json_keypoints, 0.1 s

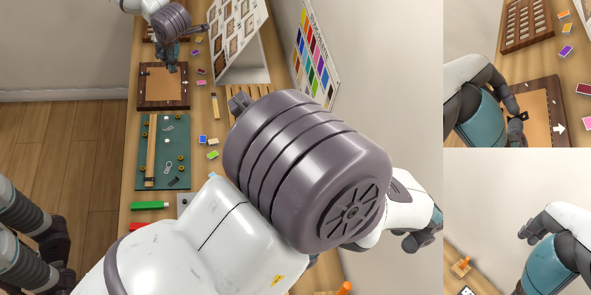R 517 -571 542, 0 0 -100, 100 0 0, 119, tips 21 -14 152, 30 130 154, 6 130 155. L 529 340 77, -1 -9 -100, 11 -99 9, 0, tips 24 -42 133, 28 -70 135, 9 -56 81. Base. Camera 285 -734 988, 25 60 -76, 94 -34 4
{"right": {"points": [517.4, -570.5, 661.7, 447.9, -570.7, 541.7, 586.9, -570.6, 541.8], "thumb": [21.3, -13.6, 151.9], "index": [30.0, 129.6, 153.6], "middle": [5.7, 130.3, 154.5]}, "left": {"points": [529.7, 350.0, 196.9, 529.8, 329.6, 78.2, 527.6, 349.5, 76.5], "thumb": [24.3, -42.4, 132.9], "index": [27.6, -70.3, 135.2], "middle": [8.9, -55.5, 80.7]}, "base": [0.0, 0.0, 0.000]}

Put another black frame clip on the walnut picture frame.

{"right": {"points": [517.8, -570.4, 660.8, 448.2, -570.5, 540.9, 587.2, -570.4, 540.7]}, "left": {"points": [547.7, 358.6, 177.2, 547.5, 350.7, 57.1, 548.7, 370.7, 57.4], "thumb": [24.8, -44.6, 131.7], "index": [28.0, -67.5, 133.9]}, "base": [-0.1, 0.2, 0.000]}
